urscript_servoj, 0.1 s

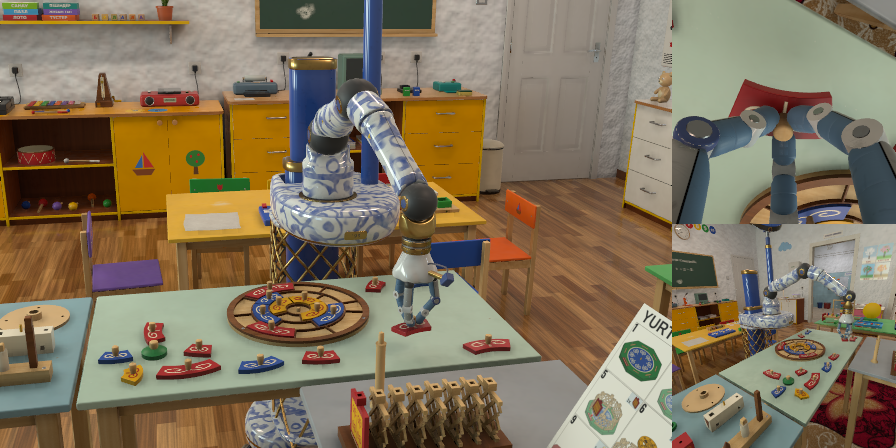R joints 2 61 14 67 -15 54 108, 626 55 822, 0 -1 -100, -8 -100 1, 8, tips 0 -13 146, 10 6 146, -11 6 146. Torso joints 532. Base. Camera 1965 -417 1480, -93 21 -31, 22 98 1
servoj([0.0312, 1.0678, 0.2364, 1.1761, -0.2623, 0.9431, 1.8913])
rq_move(240)
set_thumb([0.000, -0.013, 0.146])
set_index([0.010, 0.006, 0.146])
set_middle([-0.011, 0.006, 0.146])
set_torso([0.532])
set_base([0.000, 0.000, 0.0000])

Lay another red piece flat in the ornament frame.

servoj([0.1353, 1.0259, 0.3213, 1.2757, -0.3471, 0.9144, 1.4959])
rq_move(255)
set_thumb([0.000, -0.001, 0.139])
set_index([-0.005, -0.003, 0.137])
set_middle([0.004, -0.003, 0.136])
set_base([0.000, 0.000, -0.0001])
